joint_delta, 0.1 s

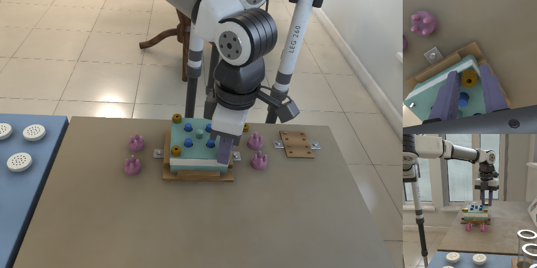R joints 46 110 -92 115 -71 80 152, 672 96 67, 0 1 -100, 100 7 0, 26. Torso joints 515. Base. Camera 1074 155 489, -70 -19 -69, -33 94 8

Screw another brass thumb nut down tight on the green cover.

R499502499500500499506505 B500500500
